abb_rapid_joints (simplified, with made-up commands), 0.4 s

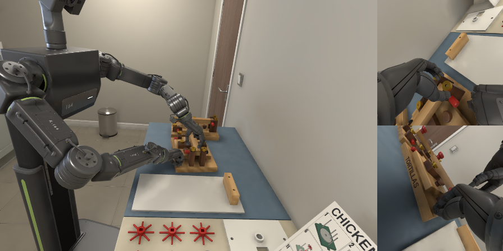R joints 52 16 -92 86 -2 -24 48, 504 128 902, 41 27 -87, 37 83 43, 0, tips 12 35 104, 20 40 105, 6 42 105, -9 34 51, -18 34 46. L joints 62 44 -75 106 37 -73 64, 559 159 1002, 0 0 -100, -100 -1 0, 36, tips 13 -15 105, 20 -64 105, 6 -64 105, -8 -34 56, -18 -33 50. Torso joints 832. Base. Camera 672 -680 1469, -16 90 -41, 97 21 10
T_ROB_R: MoveAbsJ [52.0,16.2,-91.6,85.6,-2.3,-23.9,48.3], v10, fine, tool0;
T_ROB_R: g_MoveTo 0.0;
T_ROB_R: Set_thumb [11.7,35.1,103.8];
T_ROB_R: Set_index [19.5,40.5,105.0];
T_ROB_R: Set_middle [5.7,41.6,105.2];
T_ROB_R: Set_ring [-8.8,34.2,50.8];
T_ROB_R: Set_little [-18.1,33.8,46.3];
T_ROB_L: MoveAbsJ [61.9,44.4,-74.6,105.9,36.9,-72.6,64.3], v10, fine, tool0;
T_ROB_L: g_MoveTo 36.5;
T_ROB_L: Set_thumb [12.6,-14.7,104.9];
T_ROB_L: Set_index [20.2,-63.9,105.3];
T_ROB_L: Set_middle [5.6,-63.6,105.5];
T_ROB_L: Set_ring [-8.3,-33.6,55.6];
T_ROB_L: Set_little [-18.0,-32.9,50.1];
Set_torso [832.0];
Set_base [0.0,0.0,0.0];

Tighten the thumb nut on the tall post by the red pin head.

T_ROB_R: MoveAbsJ [50.3,15.2,-91.0,82.4,-3.8,-21.8,48.3], v40, fine, tool0;
T_ROB_R: Set_thumb [14.4,52.0,96.5];
T_ROB_R: Set_index [17.4,32.6,101.0];
T_ROB_R: Set_middle [4.6,33.6,100.5];
T_ROB_R: Set_ring [-8.8,35.3,48.7];
T_ROB_R: Set_little [-18.1,34.3,44.8];
T_ROB_L: MoveAbsJ [61.9,44.2,-74.6,105.2,37.2,-72.2,63.9], v10, fine, tool0;
T_ROB_L: g_MoveTo 36.8;
T_ROB_L: Set_thumb [12.7,-14.8,104.9];
T_ROB_L: Set_index [20.2,-63.9,105.9];
T_ROB_L: Set_middle [4.8,-63.3,105.4];
T_ROB_L: Set_ring [-8.4,-33.4,55.3];
T_ROB_L: Set_little [-17.8,-32.9,50.2];
